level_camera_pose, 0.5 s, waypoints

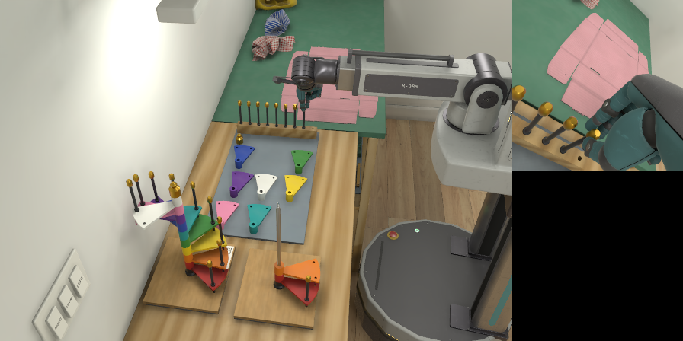R 122 1007 1438, -1 100 -3, 28 3 96, 6, tips 16 38 122, 23 60 122, 7 59 123, -8 29 69, -16 30 60. Base. Camera 1966, -3 67 74, 100 4 0
R530752610499600497528503596006t500500500i500500500m500500500r500500500l500500500 B500500500

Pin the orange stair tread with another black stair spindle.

R530747609499600497528503596000t499507498i500498500m500495498r500499494l499502497
